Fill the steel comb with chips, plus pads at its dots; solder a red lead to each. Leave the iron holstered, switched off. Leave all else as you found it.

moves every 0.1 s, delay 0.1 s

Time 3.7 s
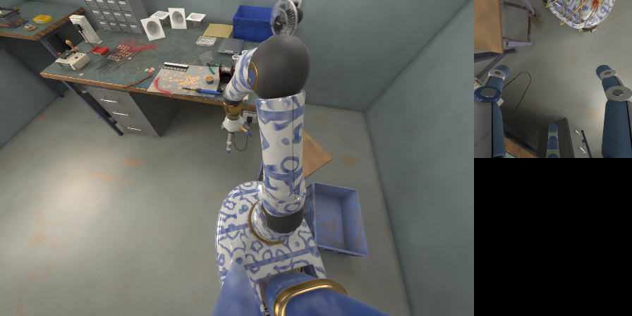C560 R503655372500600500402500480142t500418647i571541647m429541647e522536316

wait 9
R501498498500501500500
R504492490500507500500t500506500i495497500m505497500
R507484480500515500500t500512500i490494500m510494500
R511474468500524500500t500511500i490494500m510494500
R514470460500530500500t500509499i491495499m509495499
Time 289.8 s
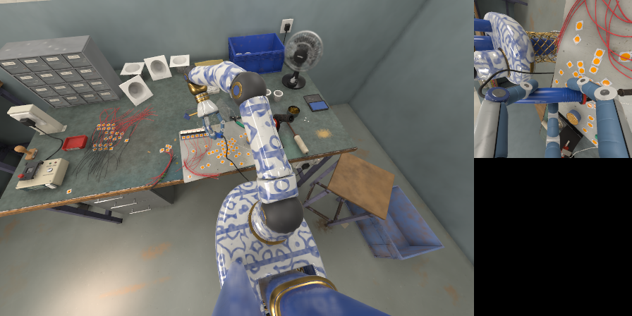C561 R477644359533571438516561578042t500464647i532515647m486508648e507573340

hold
hold
hold
hold
hold
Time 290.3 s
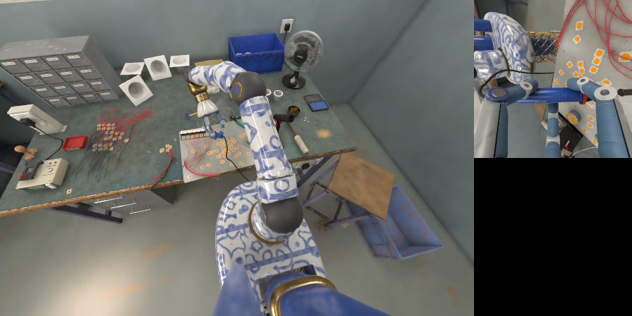C561 R477644359533571438516561578042t500464647i532515647m486508648e507573340

hold
hold
hold
hold
hold
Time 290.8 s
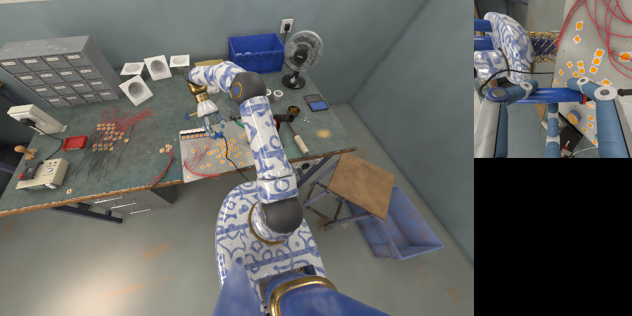C561 R477644359533571438516561578042t500464647i532515647m486508648e507573340

hold
hold
hold
hold
hold
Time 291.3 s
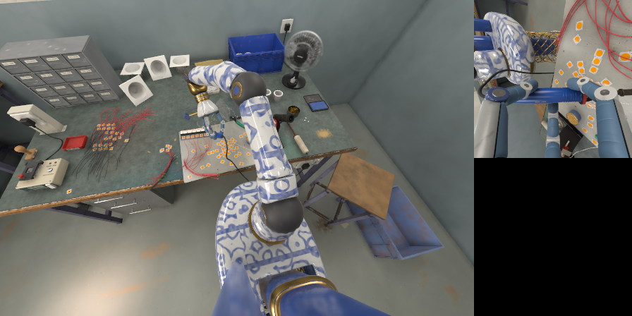C561 R477644359533571438516561578042t500464647i532515647m486508648e507573340

hold
hold
hold
hold
hold
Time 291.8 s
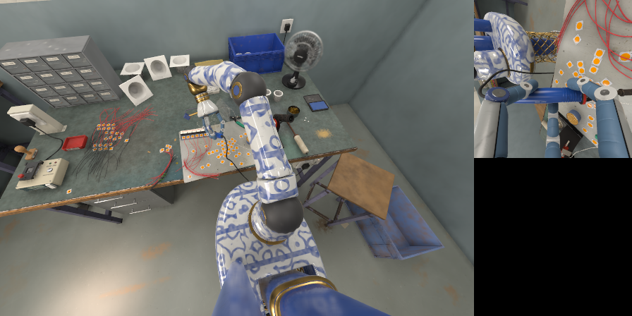C561 R477644359533571438516561578042t500464647i532515647m486508648e507573340

hold
hold
hold
hold
hold
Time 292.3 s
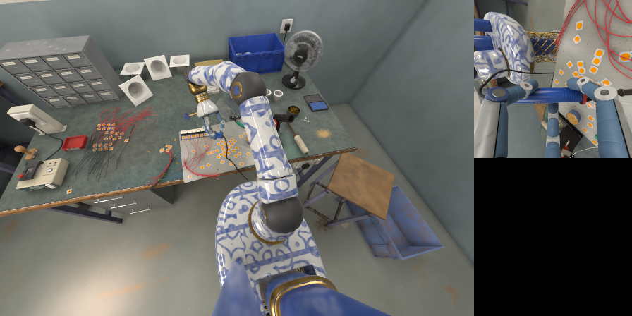C561 R477644359533571438516561578042t500464647i532515647m486508648e507573340

hold
hold
hold
hold
hold
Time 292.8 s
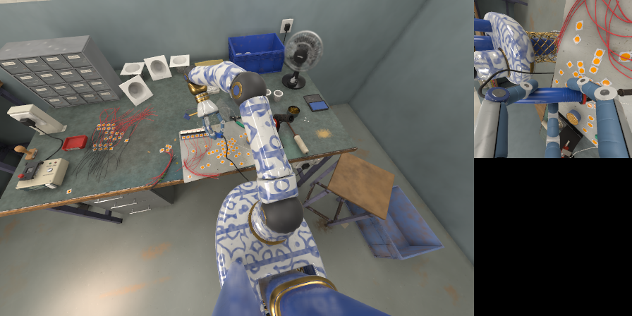C561 R477644359533571438516561578042t500464647i532515647m486508648e507573340

hold
hold
hold
hold
hold
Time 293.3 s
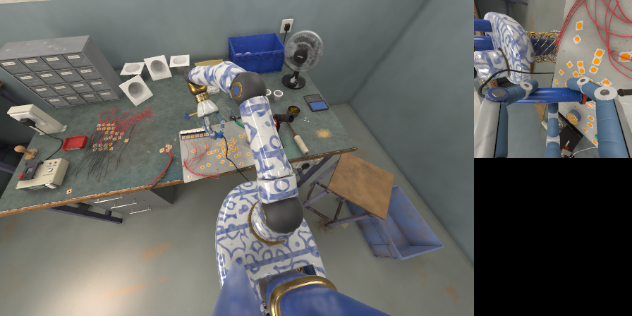C561 R477644359533571438516561578042t500464647i532515647m486508648e507573340

hold
hold
hold
hold
hold
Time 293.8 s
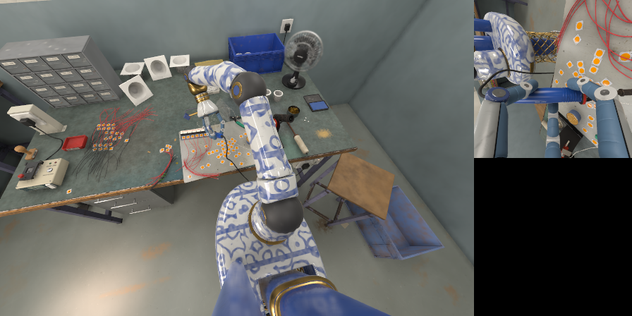C561 R477644359533571438516561578042t500464647i532515647m486508648e507573340

hold
hold
hold
hold
hold
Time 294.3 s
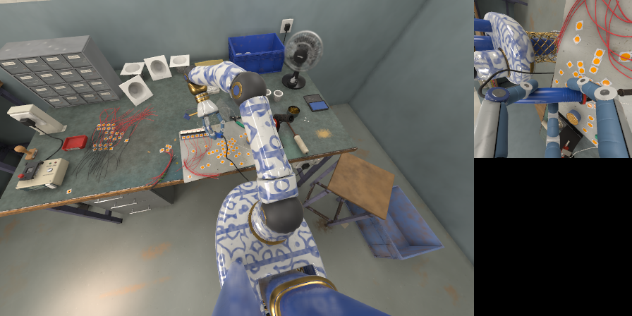C561 R477644359533571438516561578042t500464647i532515647m486508648e507573340

hold
hold
hold
hold
hold
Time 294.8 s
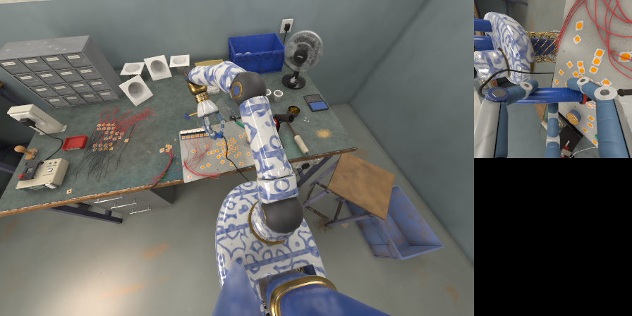C561 R477644359533571438516561578042t500464647i532515647m486508648e507573340

hold
hold
hold
hold
hold
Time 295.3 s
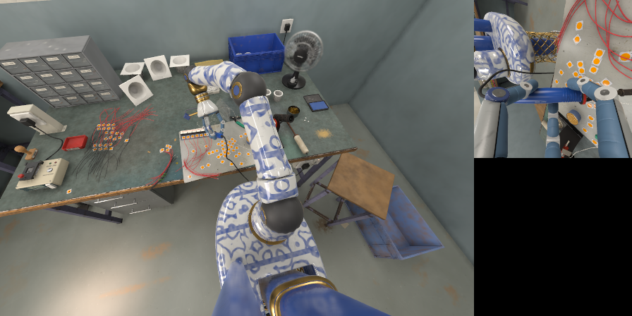C561 R477644359533571438516561578042t500464647i532515647m486508648e507573340

hold
hold
hold
hold
hold
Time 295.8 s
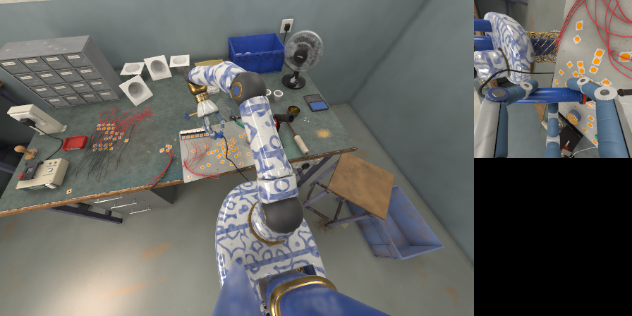C561 R477644359533571438516561578042t500464647i532515647m486508648e507573340

hold
hold
hold
hold
hold
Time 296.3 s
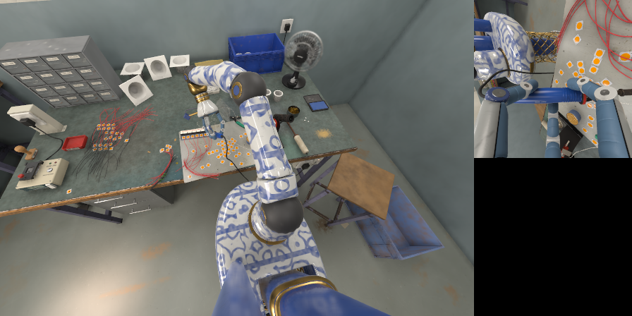C561 R477644359533571438516561578042t500464647i532515647m486508648e507573340

hold
hold
hold
hold
hold
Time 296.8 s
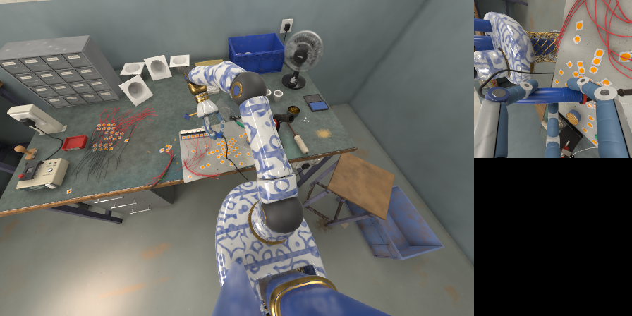C561 R477644359533571438516561578042t500464647i532515647m486508648e507573340

hold
hold
hold
hold
hold
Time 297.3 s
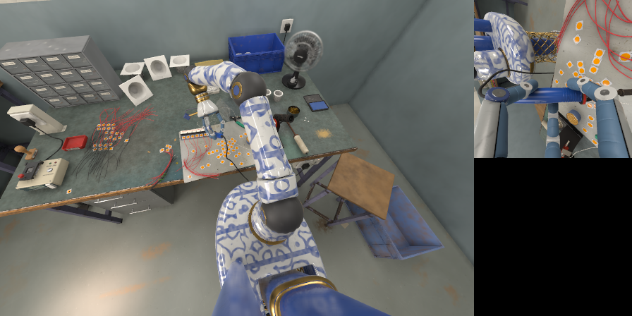C561 R477644359533571438516561578042t500464647i532515647m486508648e507573340

hold
hold
hold
hold
hold
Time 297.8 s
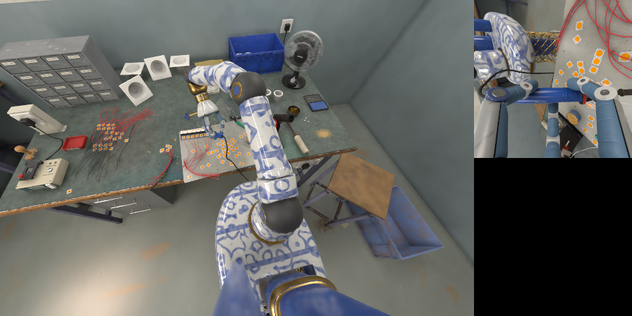C561 R477644359533571438516561578042t500464647i532515647m486508648e507573340

hold
hold
hold
hold
hold
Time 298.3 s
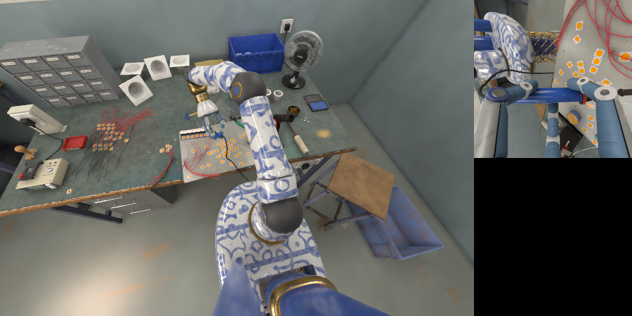C561 R477644359533571438516561578042t500464647i532515647m486508648e507573340

hold
hold
hold
hold
hold
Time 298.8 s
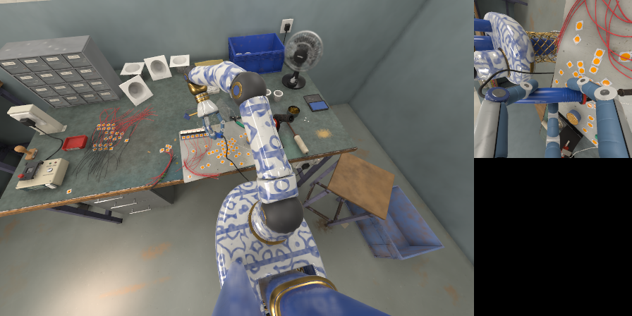C561 R477644359533571438516561578042t500464647i532515647m486508648e507573340

hold
hold
hold
hold
hold
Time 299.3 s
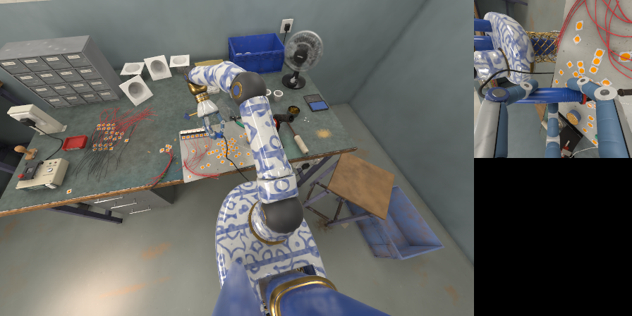C561 R477644359533571438516561578042t500464647i532515647m486508648e507573340

hold
hold
hold
hold
hold
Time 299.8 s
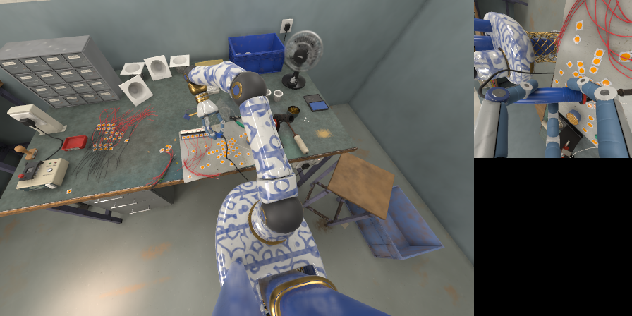C561 R477644359533571438516561578042t500464647i532515647m486508648e507573340

hold
hold
hold
hold
hold
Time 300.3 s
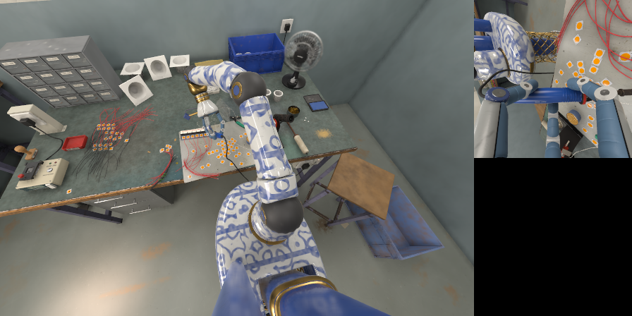C561 R477644359533571438516561578042t500464647i532515647m486508648e507573340

hold
hold
hold
hold
hold
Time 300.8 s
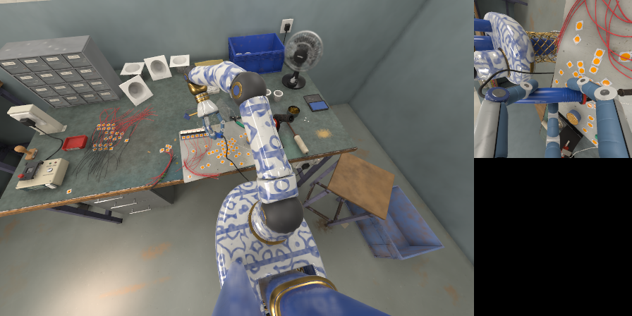C561 R477644359533571438516561578042t500464647i532515647m486508648e507573340

hold
hold
hold
hold
hold
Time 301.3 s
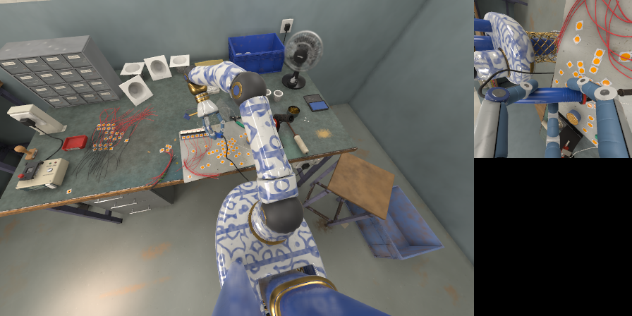C561 R477644359533571438516561578042t500464647i532515647m486508648e507573340

hold
hold
hold
hold
hold
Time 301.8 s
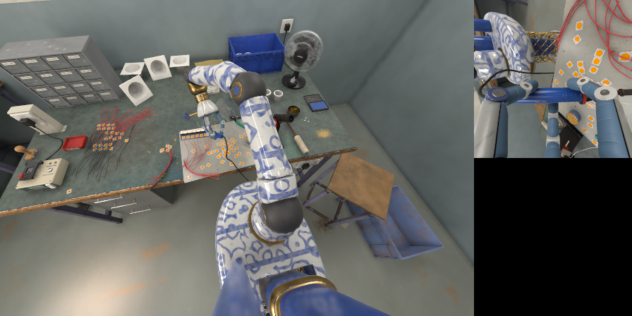C561 R477644359533571438516561578042t500464647i532515647m486508648e507573340

hold
hold
hold
hold
hold
